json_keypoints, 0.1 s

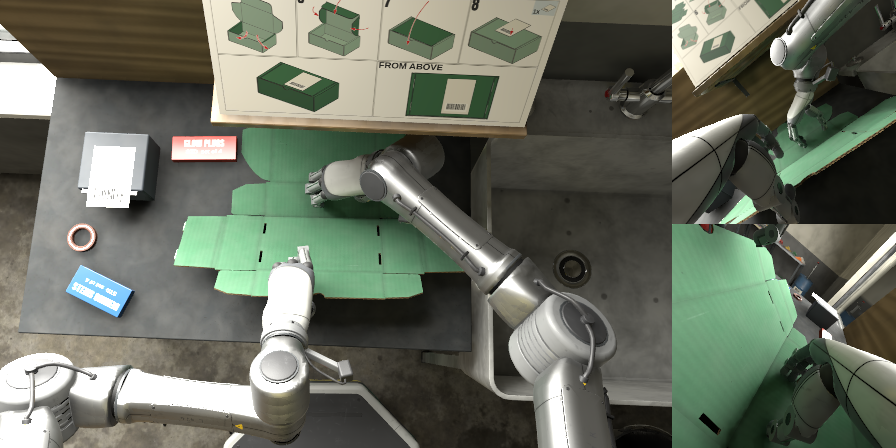R 649 -42 18, 1 0 -100, 0 100 0, 66, tips 12 10 134, 25 93 135, 6 91 135, -11 92 131. L 478 25 138, 22 0 -98, -98 0 -22, 25, tips 15 -21 122, 17 -77 123, 6 -47 80, -11 -43 72. Base. Camera 381 -25 1079, 20 0 -98, 1 -100 1
{"right": {"points": [647.6, -41.8, 138.3, 648.5, -84.8, 18.3, 648.6, 0.9, 18.2], "thumb": [11.9, 10.0, 133.9], "index": [24.7, 93.1, 134.8], "middle": [6.2, 90.8, 134.8], "ring": [-11.3, 92.0, 131.3]}, "left": {"points": [452.0, 24.6, 254.9, 456.4, 24.6, 132.9, 500.4, 24.4, 142.8], "thumb": [14.8, -20.8, 121.9], "index": [17.3, -77.4, 123.2], "middle": [6.5, -46.7, 80.1], "ring": [-10.7, -43.1, 71.5]}, "base": [0.0, 0.0, 0.000]}

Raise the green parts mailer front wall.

{"right": {"points": [646.9, -41.4, 131.2, 646.9, -87.0, 11.9, 646.8, 0.3, 10.5], "thumb": [11.9, 10.9, 133.9], "index": [24.7, 92.6, 135.8], "middle": [7.2, 94.8, 136.8], "ring": [-11.3, 91.8, 131.3]}, "left": {"points": [477.9, 24.7, 276.9, 491.9, 24.9, 157.0, 517.9, 24.8, 163.0], "thumb": [17.8, -34.5, 120.0], "index": [16.8, -78.0, 123.0], "middle": [6.4, -46.7, 80.1], "ring": [-10.7, -43.0, 71.5]}}
